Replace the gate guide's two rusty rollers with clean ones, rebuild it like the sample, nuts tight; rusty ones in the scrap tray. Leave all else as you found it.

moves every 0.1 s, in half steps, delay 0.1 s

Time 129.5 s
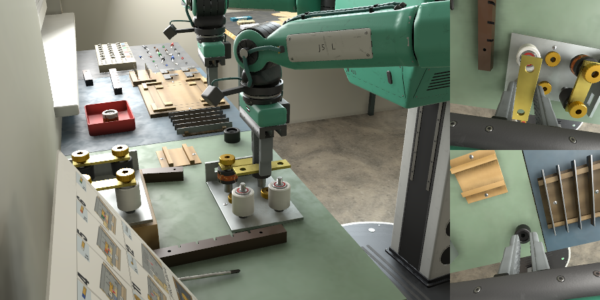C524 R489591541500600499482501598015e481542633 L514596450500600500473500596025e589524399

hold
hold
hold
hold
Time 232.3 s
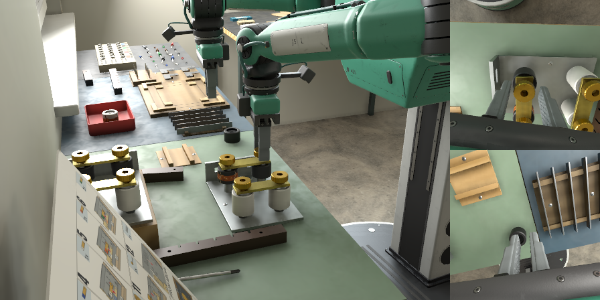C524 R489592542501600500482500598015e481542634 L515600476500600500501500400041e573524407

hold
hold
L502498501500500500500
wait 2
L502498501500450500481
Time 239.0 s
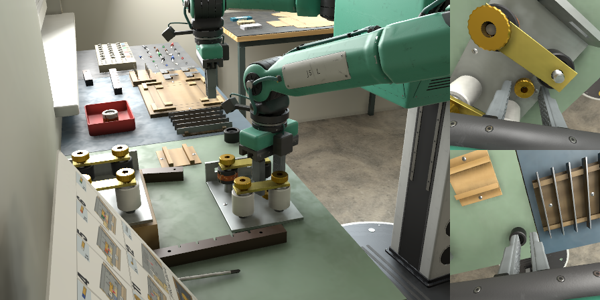C524 R489592542501600500482500598015e481542634 L518611464500600500575500566040e580526402

L497410503500526500500e511460505
L488432507500570500500e498478508
L476456509500598500500e482492511
L464474514498608499500e466500517
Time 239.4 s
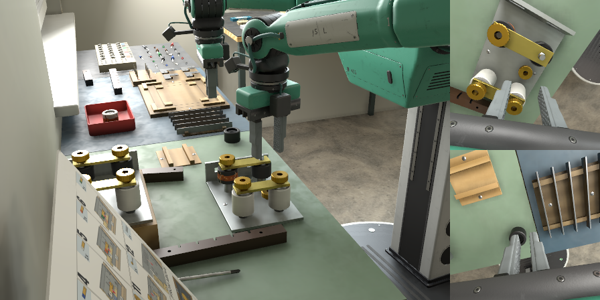C524 R489592542501600500482500598015e481542634 L517593464499600500589501546040e583518403

L457484518498610499500e456508520
L454492521500610500500e454512521
L452502519500610500500e454516521
L455512518500610500500e454520521
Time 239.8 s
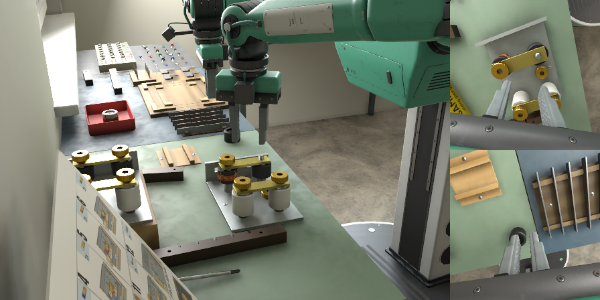C524 R489592542501600500482500598015e481542634 L507589468500600500594500466040e575519407

L462522515500610500500e459526519
L476532511499610502500e471528512
L488536507499610502500e482532505
L495530503499608502500e489528501
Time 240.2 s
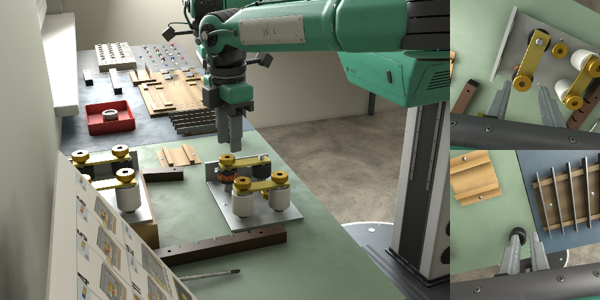C524 R489592542501600500482500598015e481542634 L499594471500600500537500407040e567524410

L502526501500584500500e494520500
L502524501500542500500e496518499
L502516501
hold
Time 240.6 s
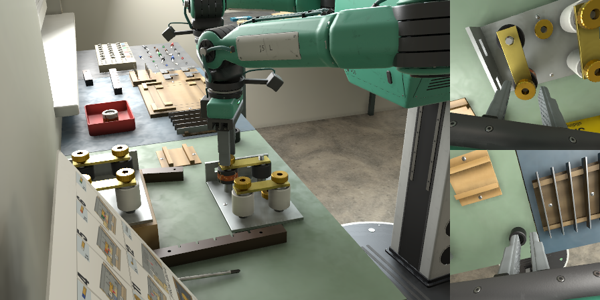C524 R489592542501600500482500598015e481542634 L498601471500600500479500402040e566528410

hold
L502498501
hold
L502498501500500500460
hold
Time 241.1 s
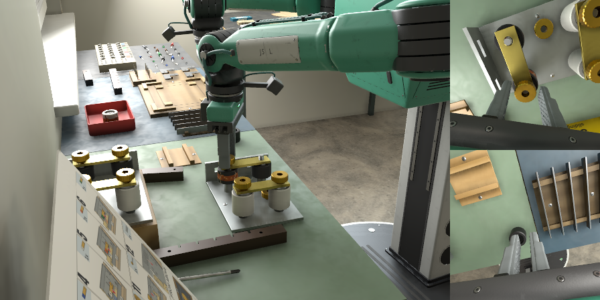C524 R489592542501600500482500598015e481542634 L498602471500600500479500402040e566529410

hold
hold
L502498501500474500500
L502498501500426500500
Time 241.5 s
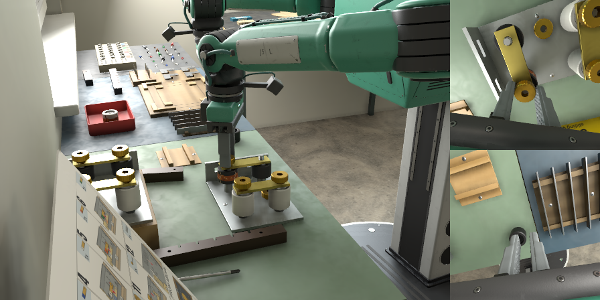C524 R489592542501600500482500598015e481542634 L498602471500600500479500402029e566529410

L502498501500392500500e497492503
L502498501499382502500
L502498501499380502500e496490505
L502498501500380500500
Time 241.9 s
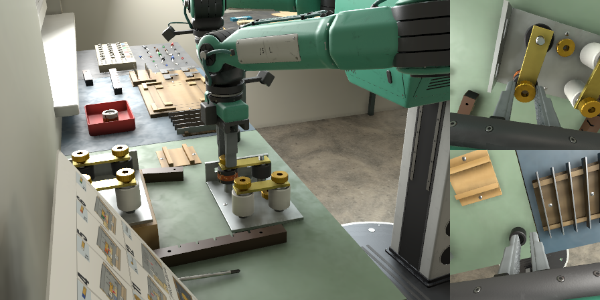C524 R489592542501600500482500598015e481542634 L498602471500600500547500412029e566528410

L502498501500380500500e497494503
L502498501500382500500e496488505
L502498501500382500500
L502498499499384502500e499488504
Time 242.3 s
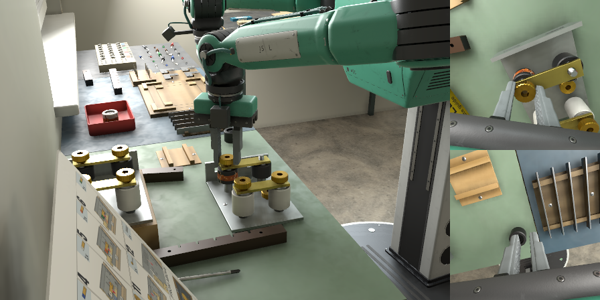C524 R489592542501600500482500598015e481542634 L498602471500600500598500483028e565525411

L502498499499384502500
L502498499499380502500e499488504
L502498499499380502500
L502498501499382502500e496490505
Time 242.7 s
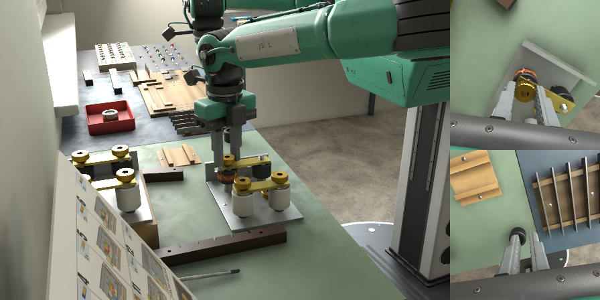C524 R489592542501600500482500598015e481542634 L498602471500600500575500566028e565523412

L502498499499382502500
L502498499499382502500e498486506
L502498499500384500500
L502498499500382500500e495484509
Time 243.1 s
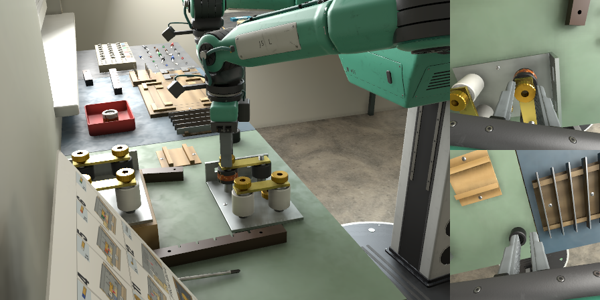C524 R489592542501600500482500598015e481542634 L498602471500600500495500600028e565520413

L502498501499382502500
L502498501499382502500e495484509
L502498501500382500500
L502498501500382500500e495486509
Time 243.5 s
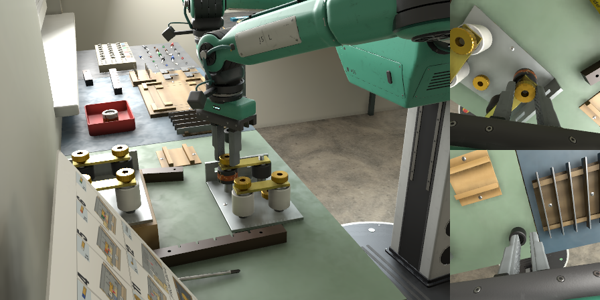C524 R489592542501600500482500598015e481542634 L498602471500600500419500558028e565516414

L502498501499382502500e497480510
L502498501499382502500
L502498501499408502500e498486508
L502498501499458502500
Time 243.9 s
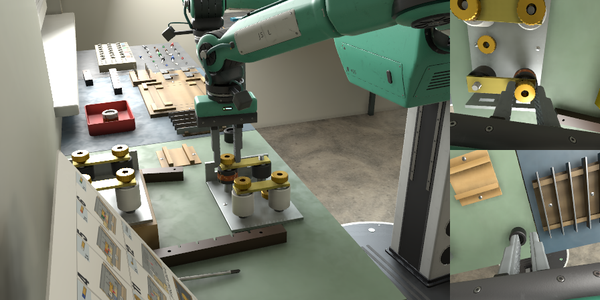C524 R489592542501600500482500598015e481542634 L498602471500600500404500473028e564512416

hold
hold
L502498501499550502512
L502498501499600502500e500518492
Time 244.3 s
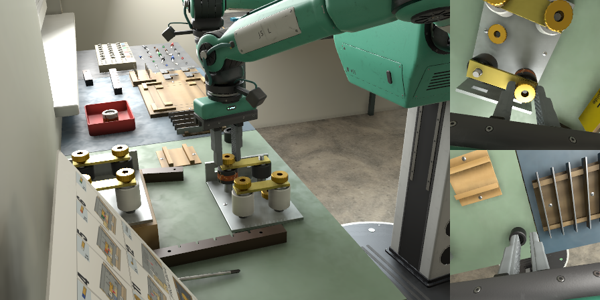C524 R489592542501600500482500598015e481542634 L498602471500600500410500455028e564511417

L502500499500616500500
L502498501500616500500e500520492
L500500500500618500500
L500498500500618500500e497518495
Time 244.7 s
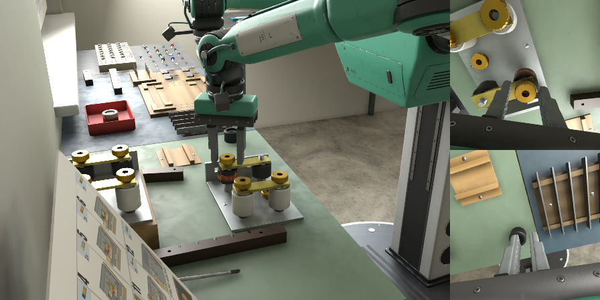C524 R489592542501600500482500598015e481542634 L498602471500600500406500534040e565515415

L502498501500618500500
L502498501498618499500e499516496
L502498501498618499500
L502498501500618500500e499516496
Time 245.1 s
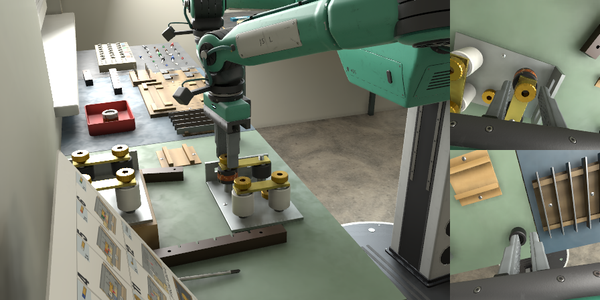C524 R489592542501600500482500598015e481542634 L498602471500600500469500595040e565519413

L502498501500618500500
L502498501500618500500e496514499
L502500501500618500500
L502500501498618499500e496514499
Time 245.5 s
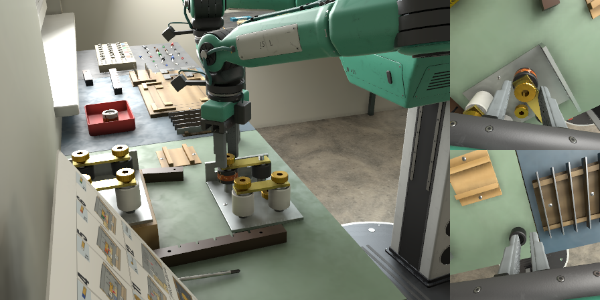C524 R489592542501600500482500598015e481542634 L498601471500600500555500584040e566522412

L502498501498616499500
L501496502500618500500e499512498
L502500501500618500500
L502498501500618500500e498510499
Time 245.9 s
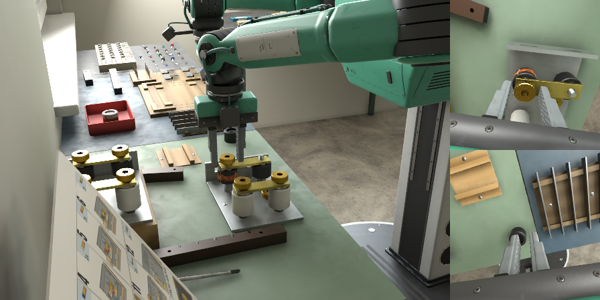C524 R489592542501600500482500598015e481542634 L498602471500600500600500509040e566525411

L502498501500618500500
L502498501499616502500e498510499
L502500501500618500500
L502498501500618500500e498510499
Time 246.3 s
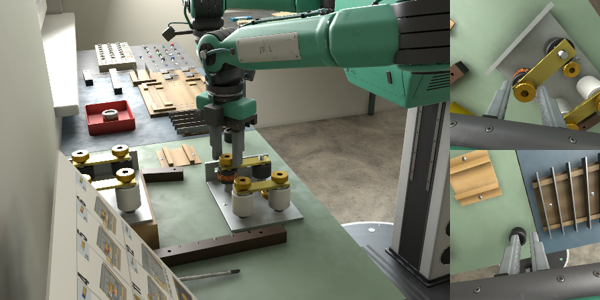C524 R489592542501600500482500598015e481542634 L498602471500600500569500428040e566527410

L502498501500620500500
L502498501499610502500e498510499
L502498501500568500500
L502498501500522500500
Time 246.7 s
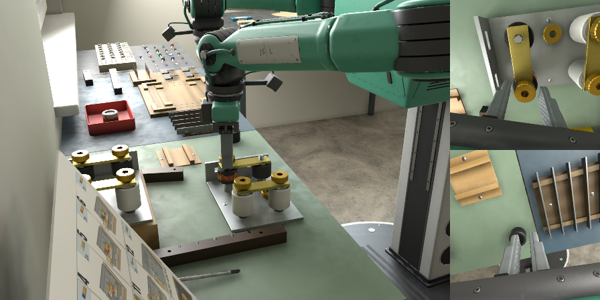C524 R489592542501600500482500598015e481542634 L498602471500600500489500401040e566529410

hold
hold
L502498501500450500481
L502498501500400500500e494492506
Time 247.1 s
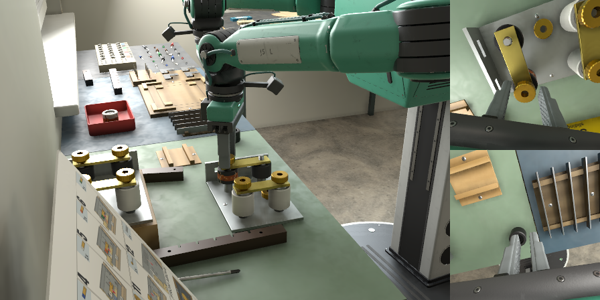C524 R489592542501600500482500598015e481542634 L498602471500600500479500402040e566529410

L500498500500384500500
L500498500500384500500e497494503
L500498500499380502500
L501498498499382502492e496490505
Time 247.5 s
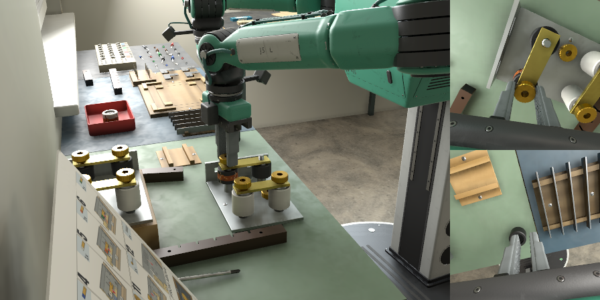C524 R489592542501600500482500598015e481542634 L498602471500600500557500418029e566528410

L501498498500382500500
L502498499500382500500e499492502
L502498499499382502500e499488504
L502498499500382500500
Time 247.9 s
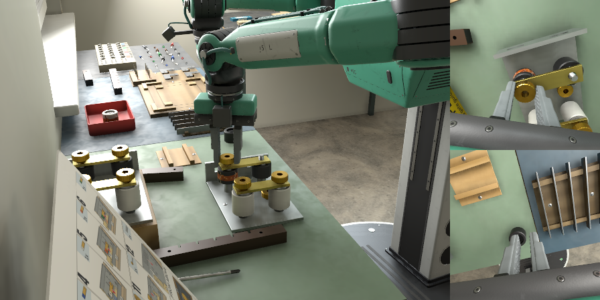C524 R489592542501600500482500598015e481542634 L498601471500600500600500493029e565525411

L502498499500382500500e496490505
L502498499499380502500
L502498499499382502500e499488504
L502498499500380500500e496486507
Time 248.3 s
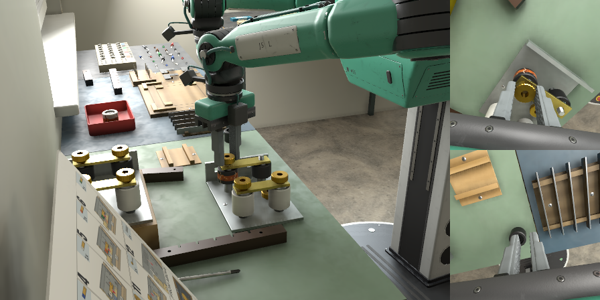C524 R489592542501600500482500598015e481542634 L498601471500600500568500573029e565523412

L502498499500382500500
L502498499500382500500e498486506
L502498499500382500500
L504498499499382502500e498482508
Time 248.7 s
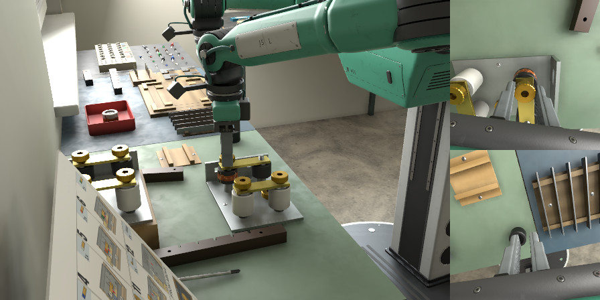C524 R489592542501600500482500598015e481542634 L498601471500600500485500599029e565520413

L504498499499382502500
L502498501500380500500e495484509
L502498501502382501500
L502498501501382502500e497482510
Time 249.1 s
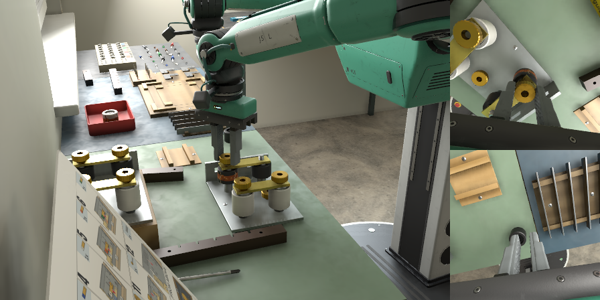C524 R489592542501600500482500598015e481542634 L498601471500600500408500539029e565515415

L502498501499382502500
L502498501499390502500e497482510
L502498501499432502500
hold
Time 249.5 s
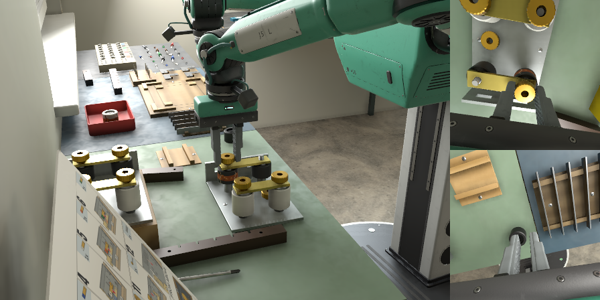C524 R489592542501600500482500598015e481542634 L498601471500600500407500465029e565512416

hold
hold
L502498501500550500512
L502498501500600500500e501520490
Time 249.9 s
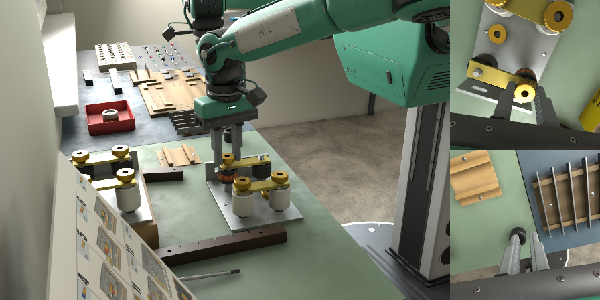C524 R489592542501600500482500598015e481542634 L498601471500600500411500455029e565511417

L502498499499616502500
L502498501500618500500e497518495
L502500501498618499500
L499498502500618500500e497518495
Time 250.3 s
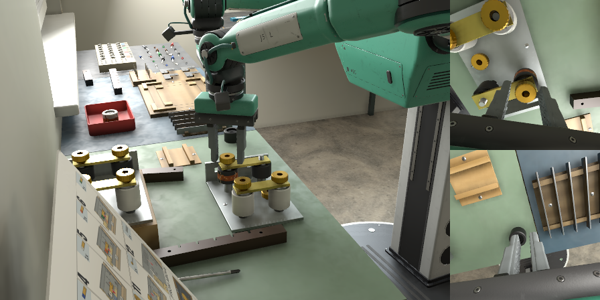C524 R489592542501600500482500598015e481542634 L498601471500600500406500535041e565515414

L502498501500618500500
L502498501500616500500e497518497
L502500501498620499500
L502498501498620499500e497518497
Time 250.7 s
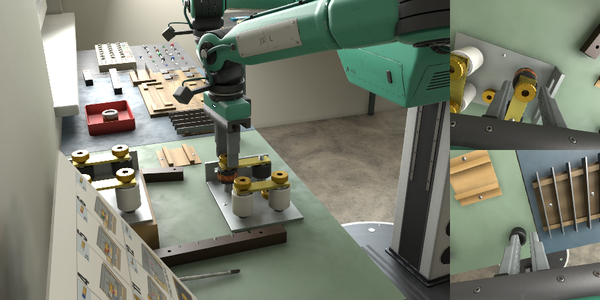C524 R489592542501600500482500598015e481542634 L498601471500600500468500595041e565519413

L502498501500618500500
L502498501500616500500e499514498
L502500501500618500500
L502498501498618499500e496512499
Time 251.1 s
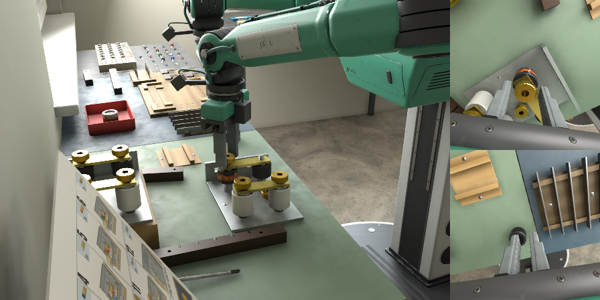C524 R489592542501600500482500598015e481542634 L498601471500600500554500584041e566522412

L502498501498618499500
L502498501500618500500e496512501
L502500501500618500500
L502498501500618500500e498510499
